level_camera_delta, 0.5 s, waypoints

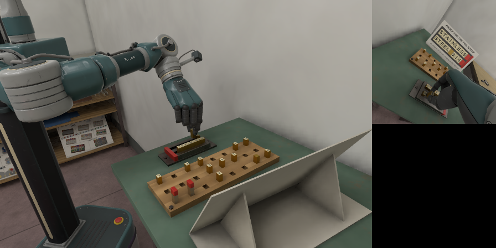R -9 297 595, 0 100 -1, 52 0 -85, 0, tips 15 37 125, 16 58 126, 7 43 66, -10 41 60, -21 40 54. Camera 353, -4 43 90, 100 9 0

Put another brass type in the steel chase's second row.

R500506500499501500500t501508498i501492498m500500500r500500500l500500500
